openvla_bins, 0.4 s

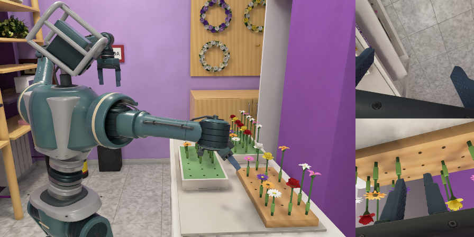R 242 193 1086, 63 75 22, -4 -25 97, 26. L -337 -175 1300, 0 96 26, -83 -14 54, 110. Base. Camera 639, 0 -96 -26

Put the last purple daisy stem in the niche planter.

169 163 105 128 127 130 60 128 128 128 128 128 128 255 128 128 128
